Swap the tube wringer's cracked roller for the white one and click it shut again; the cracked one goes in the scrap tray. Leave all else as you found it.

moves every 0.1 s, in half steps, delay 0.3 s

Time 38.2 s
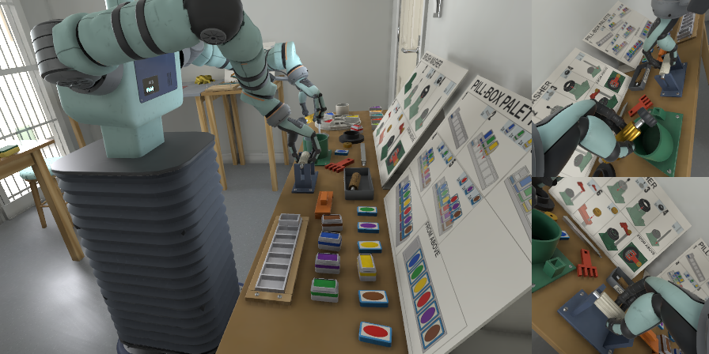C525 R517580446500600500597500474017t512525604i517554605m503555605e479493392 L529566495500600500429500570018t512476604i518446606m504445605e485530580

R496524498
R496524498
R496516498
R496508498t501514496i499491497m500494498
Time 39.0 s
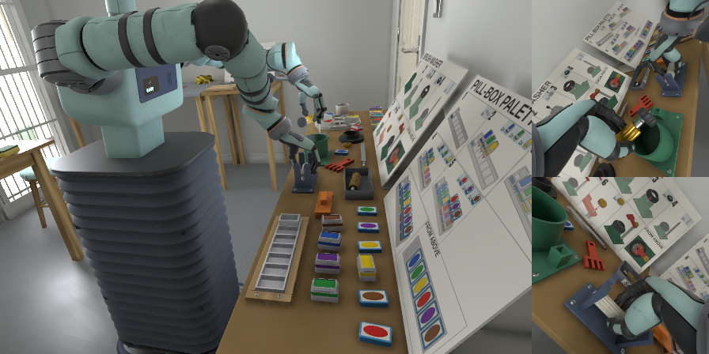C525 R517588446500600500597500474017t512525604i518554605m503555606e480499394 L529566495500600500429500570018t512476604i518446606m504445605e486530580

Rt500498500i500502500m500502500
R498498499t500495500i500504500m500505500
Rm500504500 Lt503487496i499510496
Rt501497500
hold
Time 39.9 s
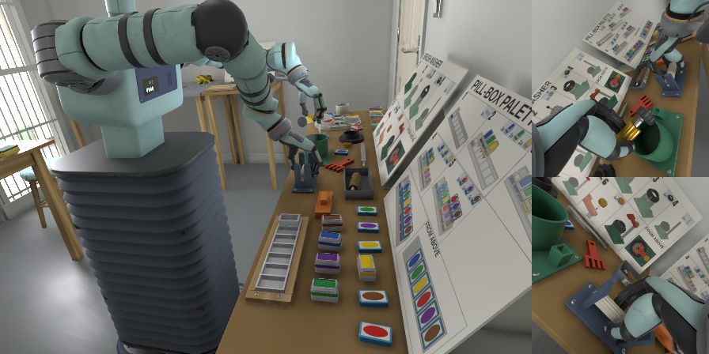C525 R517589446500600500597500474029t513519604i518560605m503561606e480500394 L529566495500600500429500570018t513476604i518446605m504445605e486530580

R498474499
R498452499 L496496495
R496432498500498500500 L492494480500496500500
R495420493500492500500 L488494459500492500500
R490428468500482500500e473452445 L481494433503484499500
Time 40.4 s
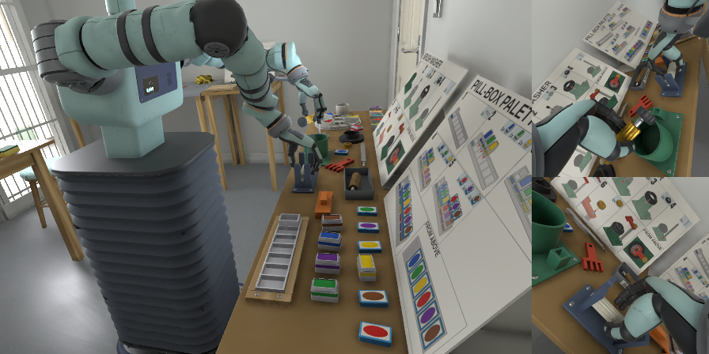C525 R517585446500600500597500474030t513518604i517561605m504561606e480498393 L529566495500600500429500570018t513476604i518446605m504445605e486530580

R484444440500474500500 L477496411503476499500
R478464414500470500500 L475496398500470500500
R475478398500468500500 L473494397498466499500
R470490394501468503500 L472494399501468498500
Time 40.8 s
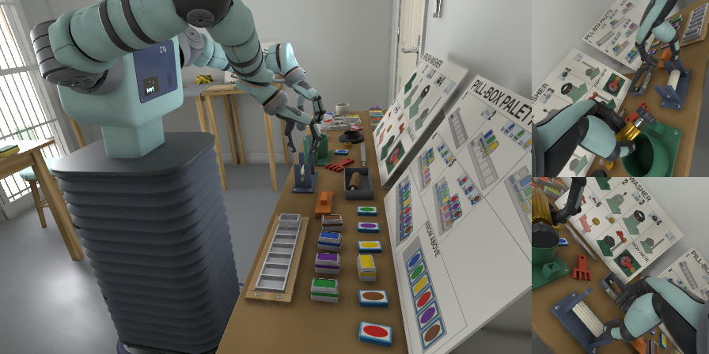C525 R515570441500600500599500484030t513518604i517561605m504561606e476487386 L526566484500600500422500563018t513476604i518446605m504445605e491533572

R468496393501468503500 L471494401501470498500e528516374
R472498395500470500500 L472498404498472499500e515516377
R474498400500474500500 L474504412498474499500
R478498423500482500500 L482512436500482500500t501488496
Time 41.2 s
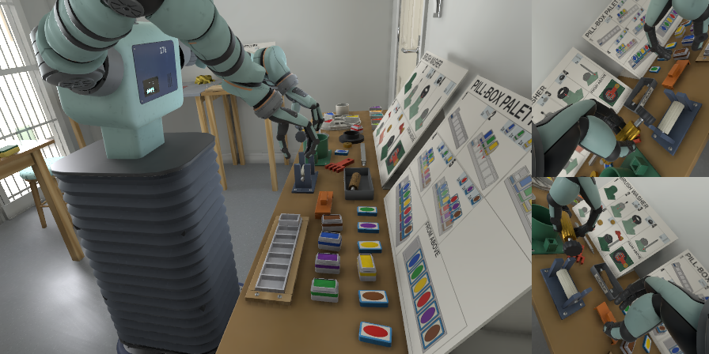C525 R510566419500600500600500509030t513518604i517561605m504561606e461482364 L521566461500600501409500542018t513475604i518446605m504445605e502538547

R486496450500490500500 L489516465500488500500
R493498476 L494520490
R497496496499498502500 L499518502
L500510504
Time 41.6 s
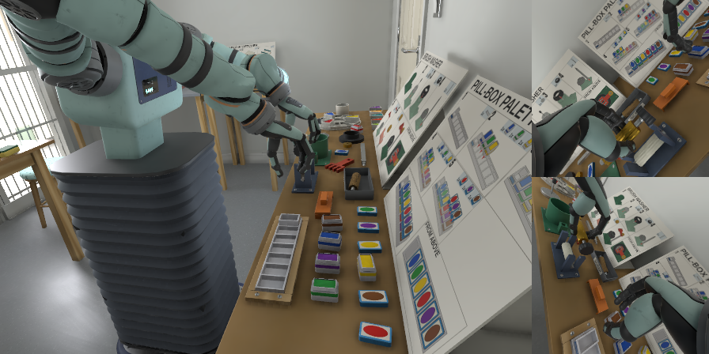C525 R505566398501600501596499526030t513518604i517561605m504561606e439480349 L516569443500600501403500526018t513476604i518446605m504445605e503541522

hold
L497496501498500499500
hold
hold
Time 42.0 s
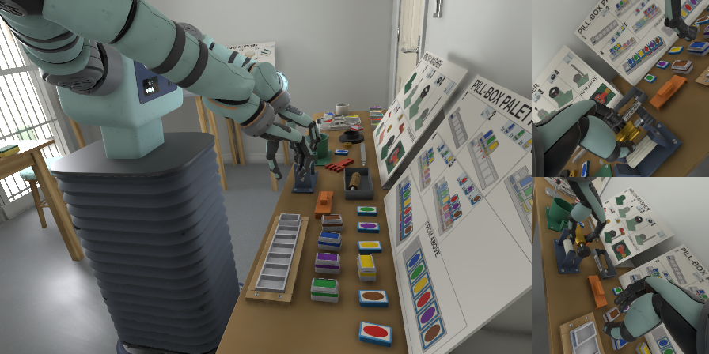C525 R504566397500600500596500527030t513518604i517561605m504561606e439479348 L516573443500600501403500525018t513476604i518446605m504445605e502543522

L498496504
hold
hold
hold
hold
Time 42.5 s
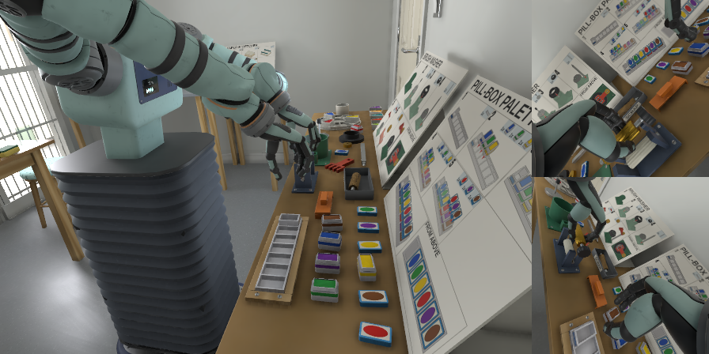C525 R504566397500600500596500527030t513518604i517561605m504561606e439479348 L516573443500600500403500525018t513476604i518446605m504445605e502543522

R498498504 L498494504
R499498506 L499494506
hold
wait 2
L499502502492500502500
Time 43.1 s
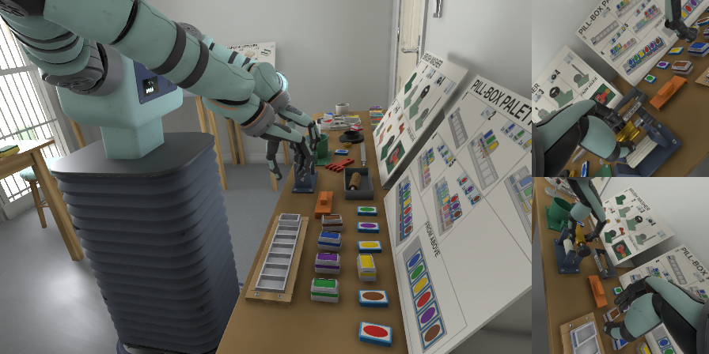C525 R505566398500600500596500527030t513518604i517561605m504561606e439480349 L516572443500600500403500525018t513476604i518446605m504445605e502543522

L501508503486500504500
L500506504
L498504504497500501500
L497504501
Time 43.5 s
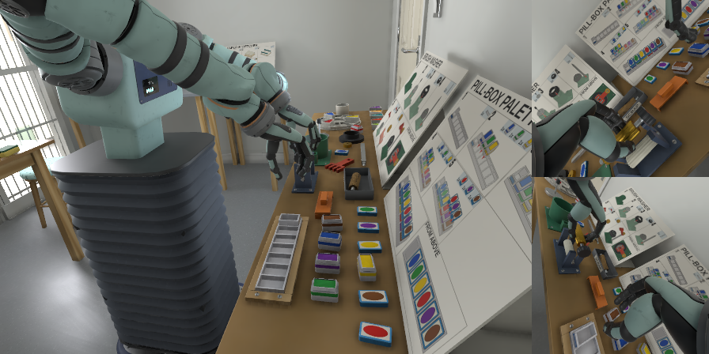C525 R505566398500600500596500527030t513518604i517561605m504561606e439480349 L516574443499600496403500525018t513476604i518446605m504445605e502544525

L497506501
L498502504
L499498506
L500500504505500498500
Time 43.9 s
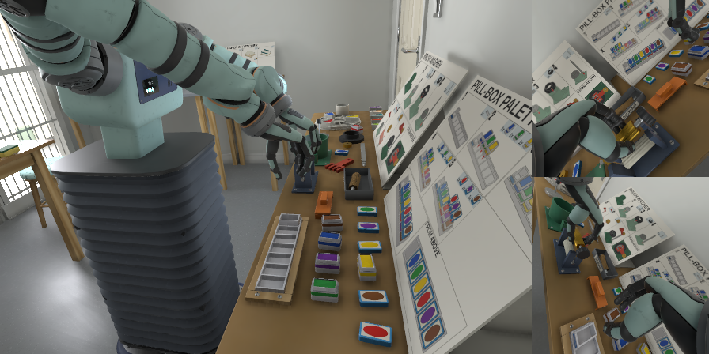C525 R505566398500600500596500527030t513518604i517561605m504561606e439480349 L517575443498600494403500525018t513476604i518446605m504445604e501545525

L499502502511500497500
L498504499509500496500t500487497m499502500
L498506499505500498500
L497506501
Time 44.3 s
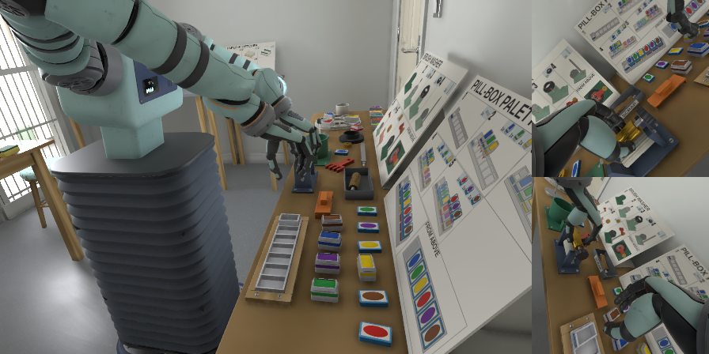C525 R505566398500600500596500527030t513518604i517561605m504561606e439480349 L517577444499600496403500525018t513476604i518446605m504445604e501546525

L496506503
L498504504
L499502502
hold
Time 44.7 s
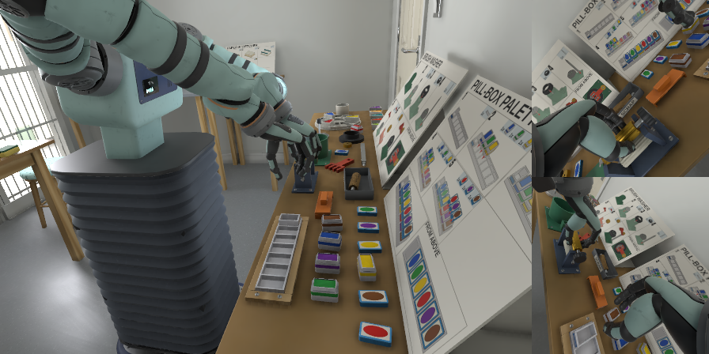C525 R505566398500600500596500527030t513518604i517561605m504561606e439480349 L517579443500600501403500525018t512476604i518446605m503445605e501546523

L498496504
hold
hold
L498504504t501485495i500511497m500504499
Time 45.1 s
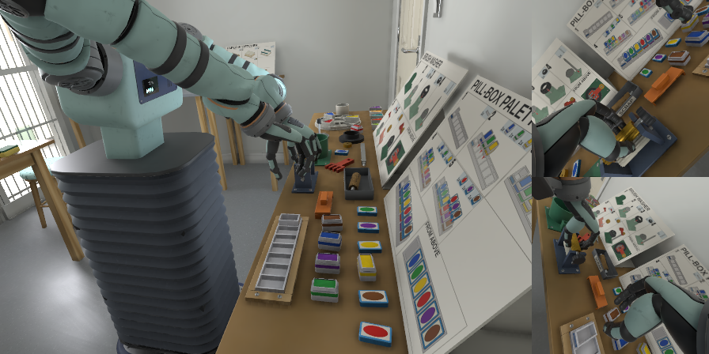C525 R505566398500600500596500527030t513518604i517561605m504561606e439480349 L517580443500600501403500525018t512476605i518446605m503445605e501546523

L498512504t502481493i500513496m501505498
L499510502i499514496
L499508502t501485495i499512496
Lt500495499i500504499m500501500
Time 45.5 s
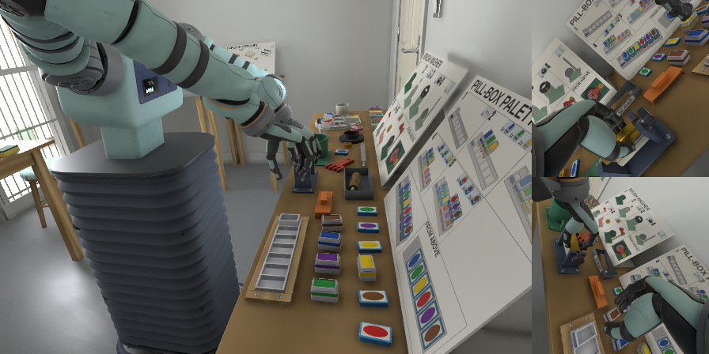C525 R505566398500600500596500527030t513518604i517561605m504561606e439480349 L517582443500600501403500525017t513475604i518446605m503445605e500547524

Lt500501500i500499500m499499500
Lt500501500i500498500m499498500
Lt500502500i500498500m499498500
Lt500502500i500498500m500497500
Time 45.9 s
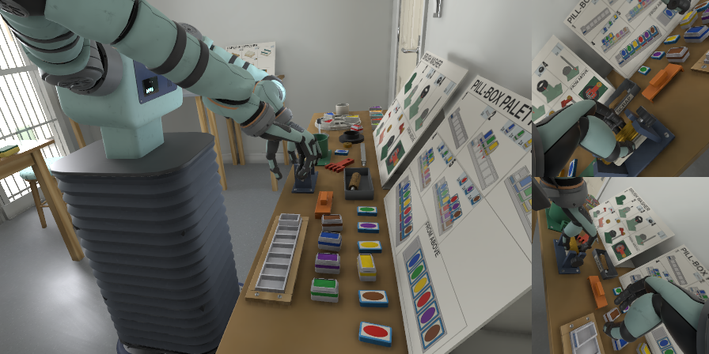C525 R504566398500600500596500527030t513518604i517561605m504561606e439480349 L517583443500600501403500525019t513476604i518445606m503445605e500548524

Lt500505500i500495500m500495500
Li500496500m500497500
Lt500503500
Lm501500500
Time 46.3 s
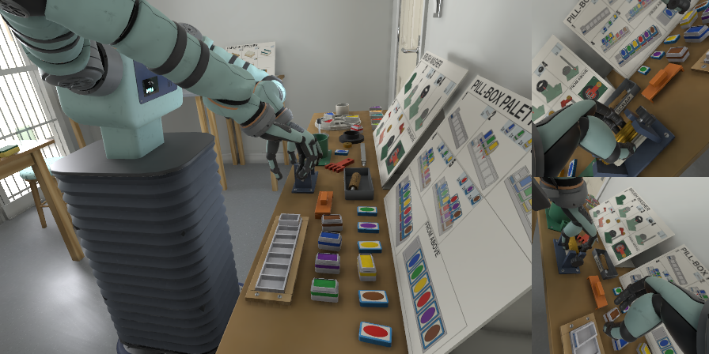C525 R505567398500600500596500527030t513518604i517561605m504561606e439480349 L517583443500600501403500525023t512478604i518443606m503442605e500548524

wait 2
R509496509500506500500 L498478504
R520496517500512500500 L498456504t500502500i500498500m500497500
R527496526498520499500 L500442509500506500500t500508500i500492500m500492500
R532496528498528499500 L504434522500514500500t500513500i500487500m500487500
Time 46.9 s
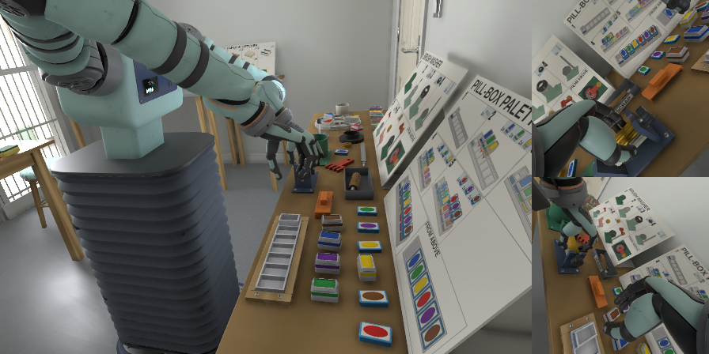C525 R505566398500600500596500527030t513518604i517561605m504561606e439480349 L517583443500600501403500525030t512482604i518440606m504440605e500548524

R534496529500532500500 L511444551500522500500t500517500i500483500m500484500
R532498530501532498500 L519460580500528500500t500514500m500487500
R531500528499532497500 L521476597500528500500
R529502527498532499500 L522488604500528500500
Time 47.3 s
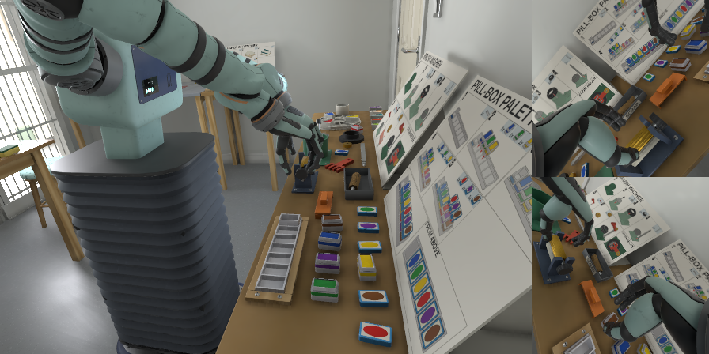C525 R511566402500600500599500512030t513518604i517561605m504561606e447481352 L517572446500600500405500530043t512488605i518432606m504432605e502543526

R529510527498530499500 L524496605499530502500
R528522524500524500500 L524498603501530503500
R521538516500514500500 L525498602502526501500i500499500
R513546509 L524498596500522500500
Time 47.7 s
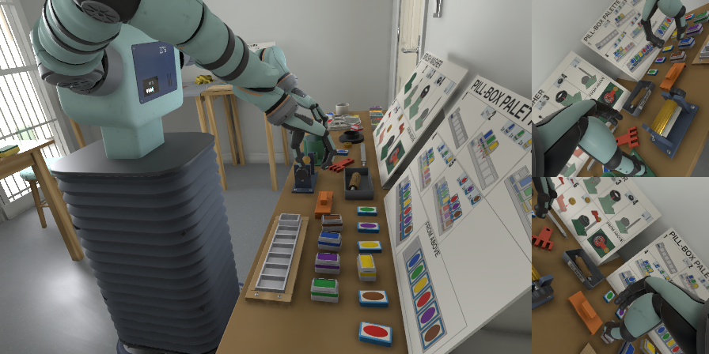C525 R518567408500600500599500487030t513518604i517561605m504561606e457483360 L522566465501600500413501550069t512502605i518420606m504420605e501539550

R504538505 L515496574500516500500
R500524500 L510496550500510500500
R496512498 L504498527
R496502498
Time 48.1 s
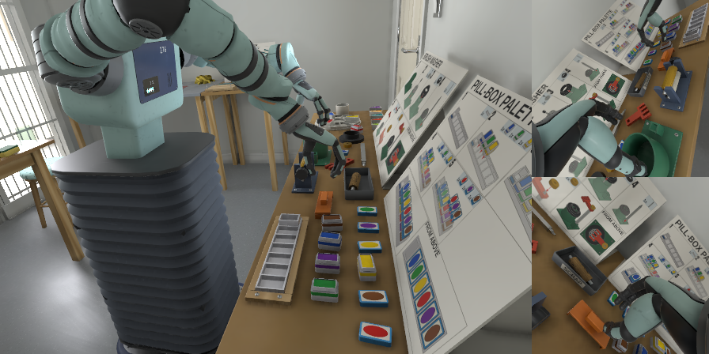C525 R524576412499600500597501475030t513518604i517561605m504561606e466491367 L528566490500600500426500568070t512502604i518419606m504420605e488530577

hold
hold
hold
hold
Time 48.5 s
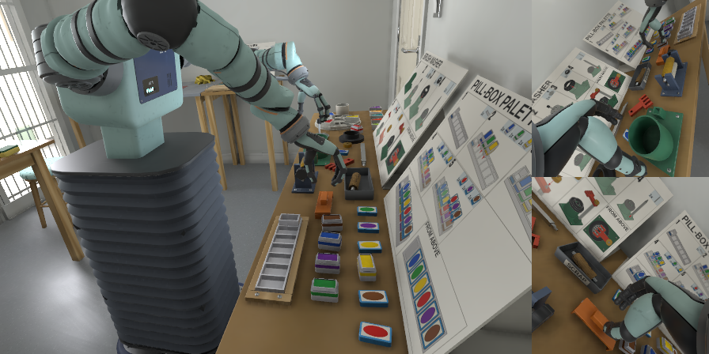C525 R524579412500600500597500475030t513518604i517561605m504561606e466492367 L529566495500600499428500570071t512502604i518419606m504420605e486529580

R497496496 L497498496
hold
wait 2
R498510499t500501500i500499500m500498500
R496526498500502500500
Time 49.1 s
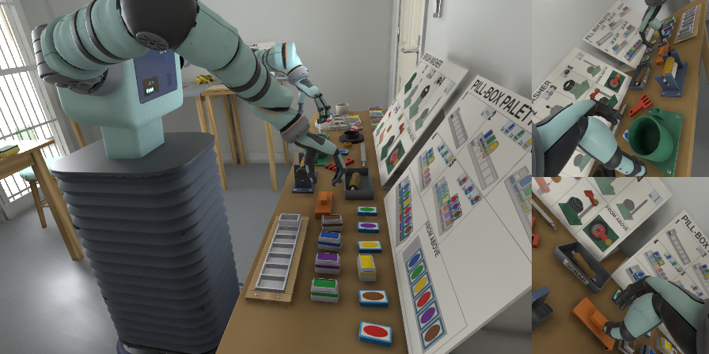C525 R524579412500600500597500475030t513518604i517561605m504561606e466492367 L529566495500600500428500570071t512502604i518419606m504420605e486529580

R496532498501504498500
R496534498t500502500i500497500m500497500
R496528498m500498500
R496518498t500506499i500495499m500497499
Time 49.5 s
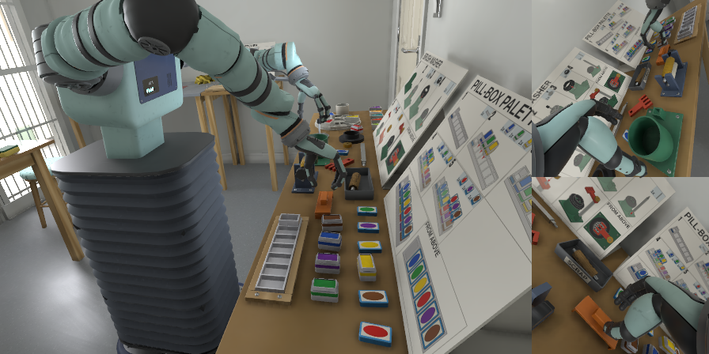C525 R524582412499600500597501475028t513519604i517560605m504560606e467494367 L529566495500600500428500570071t512502604i518419606m504420605e486529580

R498506499t500500501i500499500m500499500
Rt500503499i500497499m500498499
Rt500500501i501500500m499500500
Rt500503500i500498500m500499500
